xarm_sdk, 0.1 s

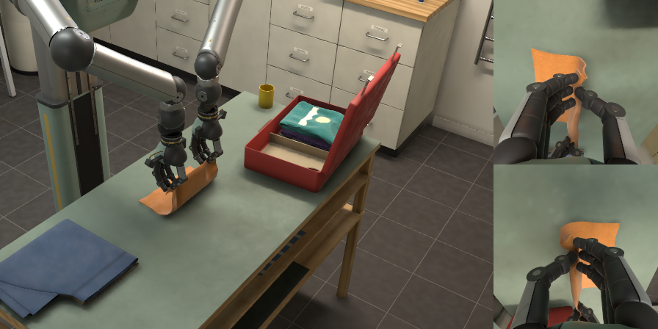R 499 -172 105, -2 -1 -100, -100 -2 2, 1, tips 0 -6 143, 23 5 145, 0 12 147, -23 6 145. L 500 -5 107, 0 0 -100, 100 1 0, 1, tips 0 8 143, 23 -5 144, 0 -11 146, -23 -6 145. Base. Camera 1453 -1243 1190, -45 68 -58, 82 57 5
right.set_servo_cartesian([498.7, -171.9, 105.2, 179.0, -0.7, -89.1])
right.set_gripper_position(5)
right.move_thumb(0.0, -6.4, 142.5)
right.move_index(23.0, 5.1, 145.1)
right.move_middle(0.0, 12.1, 146.7)
right.move_ring(-23.0, 6.0, 145.1)
left.set_servo_cartesian([499.9, -5.0, 106.8, -179.8, -0.1, 90.6])
left.set_gripper_position(8)
left.move_thumb(0.0, 7.5, 142.8)
left.move_index(23.0, -5.3, 144.3)
left.move_middle(0.0, -11.3, 146.3)
left.move_ring(-23.0, -5.6, 144.7)
base.move(0.0, 0.0, 0.0)

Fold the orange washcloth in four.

right.set_servo_cartesian([499.2, -171.9, 104.3, 179.1, -0.7, -89.1])
right.set_gripper_position(3)
right.move_thumb(0.0, -2.1, 140.6)
right.move_index(23.0, 4.9, 145.0)
right.move_middle(0.0, 6.1, 144.4)
right.move_ring(-23.0, 5.3, 144.7)
left.set_servo_cartesian([501.7, -4.8, 105.4, -179.9, -0.1, 90.6])
left.set_gripper_position(0)
left.move_thumb(0.0, 2.8, 140.7)
left.move_index(23.0, -5.4, 144.2)
left.move_middle(0.0, -5.3, 144.3)
left.move_ring(-23.0, -5.8, 145.2)
base.move(0.0, 0.1, 0.0)
